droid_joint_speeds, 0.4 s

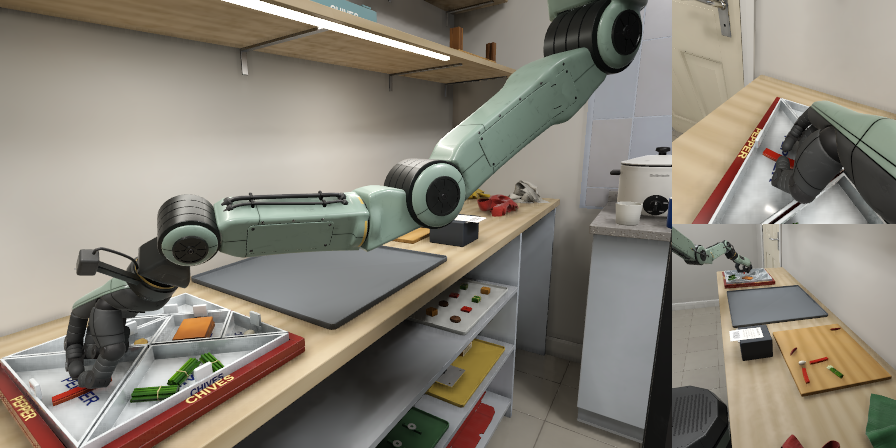R joints -62 50 43 -27 -59 77, 520 713 28, 1 41 -91, 100 0 1, 3, tips 22 39 129, 25 68 129, 8 53 78, -13 50 70. Torso joints 578. Base. Camera -56 850 333, 64 -74 -21, -76 -64 -4

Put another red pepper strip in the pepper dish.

[0.01, 0.00, 0.38, 0.09, -0.34, -0.20, 0.88, 0.000, -0.015, 0.000, -0.002, 0.020, 0.002, 0.000, -0.002, 0.022, 0.000, -0.004, 0.020, 0.000, 0.000, 0.000, 0.000]
